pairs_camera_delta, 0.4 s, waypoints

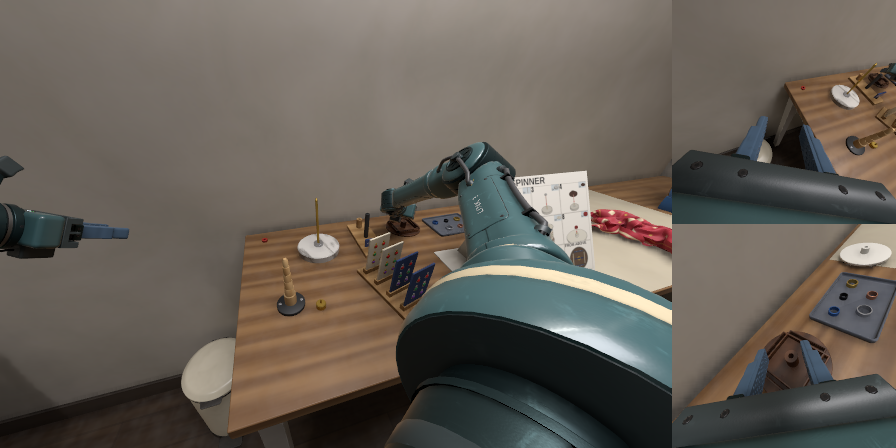R 250 -40 872, 41 13 90, 87 24 -43, 45. L -438 14 447, 22 9 97, 96 13 -23, 45. Base. Head -45 31. Camera 1341, 0 -86 -51

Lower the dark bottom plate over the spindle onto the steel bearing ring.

R: position x=+4 y=+12 z=+9 | base forward=+0 left=+0 turn_left=+0.0 | head pan=+0.1 tilt=+0.0
